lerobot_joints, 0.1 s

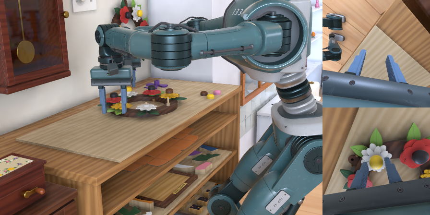R joints 71 54 -71 74 -102 91 -91, 531 -391 81, 0 0 -100, -94 -33 0, 37. L joints 91 42 -90 98 -89 90 -32, 477 181 145, 0 0 -100, 100 2 0, 46. Torso joints 333. Base. Camera 235 1350 492, 9 -96 -28, -100 -8 -4
{"right_j1.pos": 70.9, "right_j2.pos": 53.7, "right_j3.pos": -70.6, "right_j4.pos": 74.3, "right_j5.pos": -101.9, "right_j6.pos": 90.6, "right_j7.pos": -90.6, "right_grip.pos": 34, "left_j1.pos": 90.5, "left_j2.pos": 41.8, "left_j3.pos": -89.8, "left_j4.pos": 98.3, "left_j5.pos": -89.5, "left_j6.pos": 90.4, "left_j7.pos": -32.4, "left_grip.pos": 41, "t1.pos": 333.2, "forward.pos": 0.0, "left.pos": 0.0, "turn_left.pos": 0.0}

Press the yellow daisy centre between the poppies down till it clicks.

{"right_j1.pos": 71.6, "right_j2.pos": 53.8, "right_j3.pos": -70.4, "right_j4.pos": 74.7, "right_j5.pos": -101.7, "right_j6.pos": 91.5, "right_j7.pos": -90.4, "right_grip.pos": 34, "left_j1.pos": 90.5, "left_j2.pos": 41.8, "left_j3.pos": -89.8, "left_j4.pos": 98.3, "left_j5.pos": -89.5, "left_j6.pos": 90.4, "left_j7.pos": -32.4, "left_grip.pos": 41, "t1.pos": 333.2, "forward.pos": -0.1, "left.pos": -0.1, "turn_left.pos": 0.0}
